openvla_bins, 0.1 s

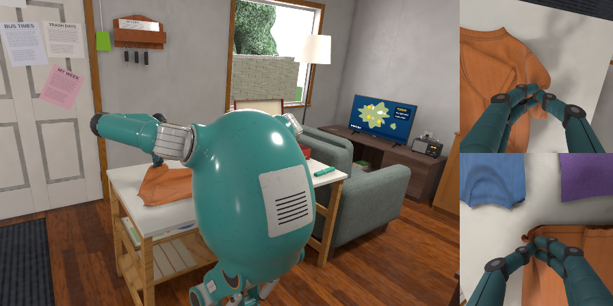R -104 79 1583, -18 85 50, 53 51 -68, 0, tips 0 -8 145, 12 5 146, -12 5 145. L -363 54 1433, -18 85 50, -53 -51 68, 0, tips 0 6 146, 12 -5 147, -12 -4 146. Base. Camera 684, 6 -94 -34

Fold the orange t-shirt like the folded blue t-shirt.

128 128 127 130 128 129 0 128 128 128 128 128 128 128 128 128 130 129 126 130 128 129 1 128 128 128 128 128 128 128 128 128 128 128 128
